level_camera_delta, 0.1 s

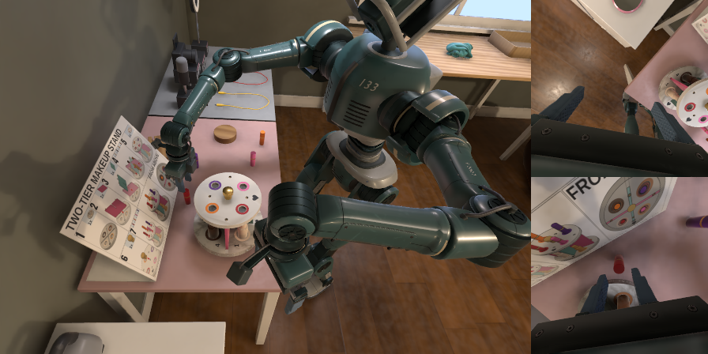R -207 730 614, 0 100 1, 25 -1 97, 39. L 58 511 218, 0 100 0, -45 0 89, 110. Base. Camera 836, 6 74 67, 100 -8 0

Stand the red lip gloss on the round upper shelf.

R499507499 B500500500
